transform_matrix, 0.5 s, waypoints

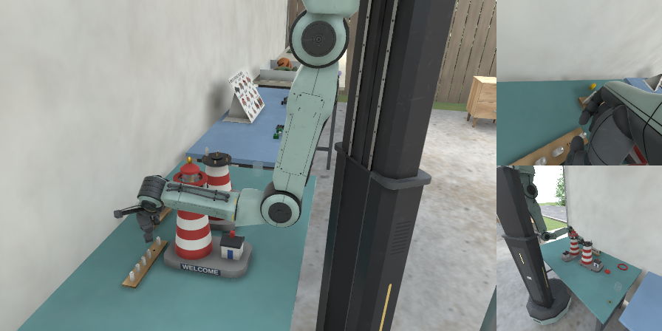R 461 -316 84, -1 -5 -100, 8 -100 5, 12, tips 22 34 128, 24 78 131, 7 52 89, -13 48 79. Base. Camera 475 758 810, -28 -86 -42, -95 30 1
matrix: 0.997 0.079 -0.006 0.461 0.079 -0.995 -0.053 -0.316 -0.010 0.053 -0.999 0.084; gripper: 0.012; thumb: 0.022 0.034 0.128; index: 0.024 0.078 0.131; middle: 0.007 0.052 0.089; ring: -0.013 0.048 0.079
base: 0.000 0.000 0.000

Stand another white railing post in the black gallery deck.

matrix: 0.993 0.117 0.004 0.459 0.117 -0.992 -0.048 -0.303 -0.002 0.049 -0.999 0.024; thumb: 0.022 0.035 0.128; index: 0.024 0.076 0.131; middle: 0.008 0.052 0.089
